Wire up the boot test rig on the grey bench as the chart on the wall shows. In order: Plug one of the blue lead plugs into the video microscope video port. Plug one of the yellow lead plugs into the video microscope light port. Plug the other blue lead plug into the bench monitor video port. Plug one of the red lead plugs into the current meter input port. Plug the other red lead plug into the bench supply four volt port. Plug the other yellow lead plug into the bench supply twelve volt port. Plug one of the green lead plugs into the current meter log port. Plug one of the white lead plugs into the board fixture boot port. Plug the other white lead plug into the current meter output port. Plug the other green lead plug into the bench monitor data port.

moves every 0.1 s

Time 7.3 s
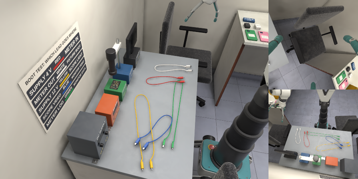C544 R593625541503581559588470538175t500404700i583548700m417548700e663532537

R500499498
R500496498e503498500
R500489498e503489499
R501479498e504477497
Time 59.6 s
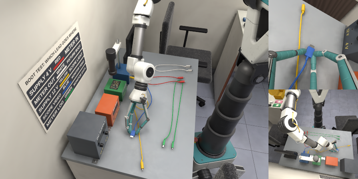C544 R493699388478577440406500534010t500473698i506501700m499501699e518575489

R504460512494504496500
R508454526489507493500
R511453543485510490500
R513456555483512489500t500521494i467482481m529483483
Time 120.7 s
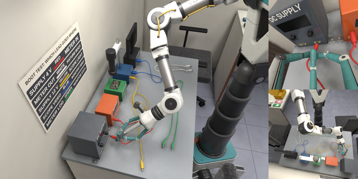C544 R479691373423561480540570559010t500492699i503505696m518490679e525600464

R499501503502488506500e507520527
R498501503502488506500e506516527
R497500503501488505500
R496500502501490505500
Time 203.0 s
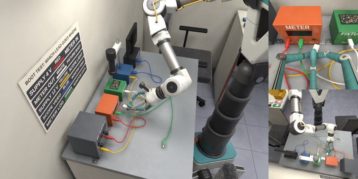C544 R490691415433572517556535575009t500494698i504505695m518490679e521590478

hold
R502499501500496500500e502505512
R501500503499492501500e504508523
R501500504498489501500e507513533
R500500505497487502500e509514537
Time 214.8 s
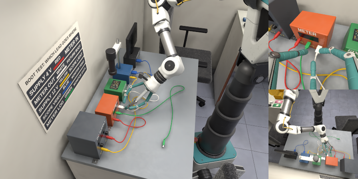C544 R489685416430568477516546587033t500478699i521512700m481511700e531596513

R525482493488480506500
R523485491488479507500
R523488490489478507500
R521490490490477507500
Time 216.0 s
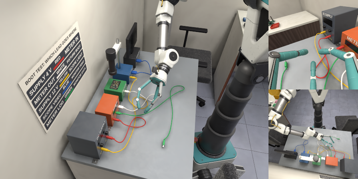C544 R509676402458540419445559558032t500478699i519511700m480511700e545597534

R513501481503477512500
R513501481505478512500
R514500480506479513500
R514500479507480514500
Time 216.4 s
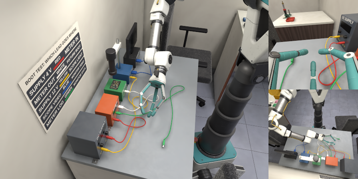C544 R513676396473539412425548545032t500478699i519511700m480511700e539593529

R515500478508480514500
R516500477510481515500
R516501477511483515500
R518502475513485516500
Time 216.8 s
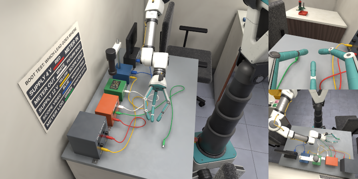C544 R518677389484544412410531531032t500478699i519511700m480511700e532588521

R521502474514486516500
R522503475514488514500
R520503478513491513500
R518505480513494512500
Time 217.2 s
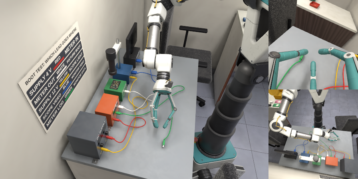C544 R525679381489555417403512521032t500478699i519511700m480511700e537600521

R519509479514496513500
R519515477516498514500
R514522482515500513500
R508524488513502510500
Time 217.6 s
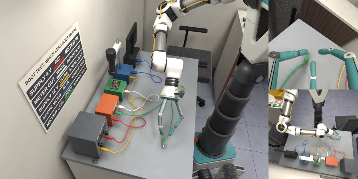C544 R530684375484565426402495518032t500478699i519511700m480511700e543615515

R502519496508502506500
hold
hold
R502501499
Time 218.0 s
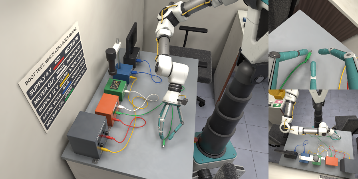C544 R530689375479569431402489519032t500478699i519511700m480511700e544619512

hold
hold
Rt500498500i488493500m512493500
hold
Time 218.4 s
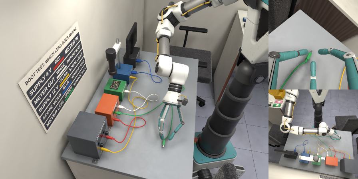C544 R530689375479569431402489519029t500477699i517510700m482510700e544619512

Ri488493500m512493500
hold
hold
hold
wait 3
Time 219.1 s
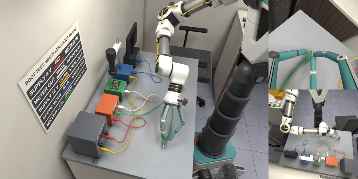C544 R530689375479569431402489519013t500476699i506503700m494503700e544619512

R498508499500503500500
R496517498501505500500
R496524498501505500500
R497524498
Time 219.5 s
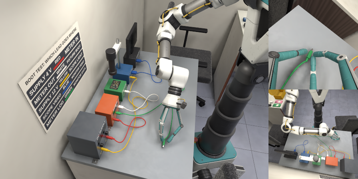C544 R529695374476569432403489523013t500476699i506503700m494503700e546622510

R499517499500502500500
hold
hold
hold
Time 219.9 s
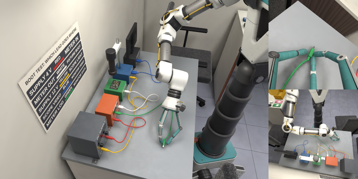C544 R529698374476569432403489524012t500476699i506503700m495503699e548624510

Rm500499499
hold
Rt500504500i496498499m503498500
hold
Rt500504500
Rt500504500
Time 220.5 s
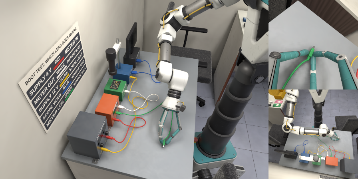C544 R529698374476569432403489524008t500480699i506502700m496502700e548624510

Rt500504500
Rt500504500
Rt500505498i491495496m509495496
Rt500519492i474486486m526485486
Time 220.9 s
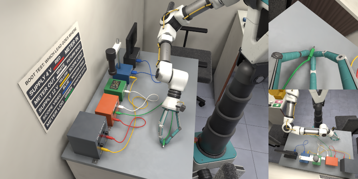C544 R529698374476569432403489524005t500483699i505502700m496502700e548624510

Rt500529487i461478476m538478476
hold
hold
hold
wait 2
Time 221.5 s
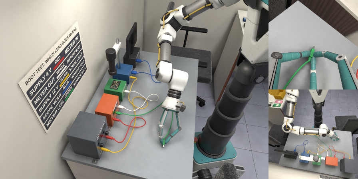C544 R529698374476569432403489524002t500486697i504502699m497502699e548624510

R501493500
R501482500500501499500
R501470507498503497500
R500461520496507493500
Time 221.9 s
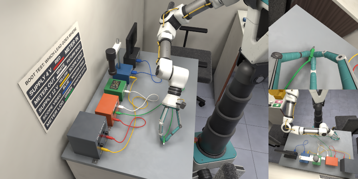C544 R529692375476569432404491526002t500486697i504502699m497502699e547623511

R500461537494510489500e508476545
R498464552492513486500e515471558
R498471560491514484500e522467564
R498476563490515483500e528465565
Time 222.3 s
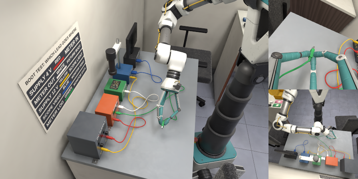C544 R528682391476567430408508539002t500486697i504502699m497502699e551615526

R499480562489515483500e531462562
R500484561489515484500e533460558
R500486560488516484500e533458552
R501489559488515484500
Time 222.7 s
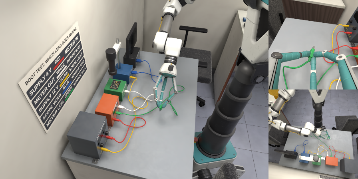C544 R527676411476563426420530551002t500486697i504502699m497502699e561604545

R501491553489514486500
R500494541491511490500
R500496530494509493500
R501497522495507494500e520488515
